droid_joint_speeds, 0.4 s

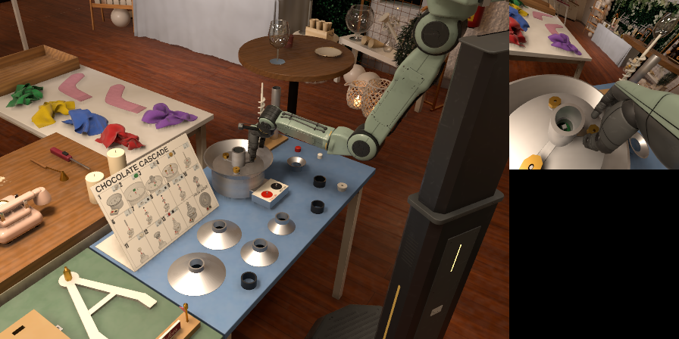R joints -32 14 80 -27 -67 64, 617 258 122, 7 16 -99, 92 -40 0, 23, tips 17 25 149, 20 81 150, 8 52 89, -13 48 80. Torso joints 828. Base. Camera -770 996 1113, 73 -40 -56, -46 -89 3

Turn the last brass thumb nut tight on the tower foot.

[-0.15, -0.11, 0.17, -0.06, -0.11, 0.12, 0.88, -0.004, 0.000, 0.000, 0.000, 0.000, 0.000, 0.000, 0.000, 0.000, 0.000, 0.000, 0.000, 0.000, 0.000, 0.000, 0.000]
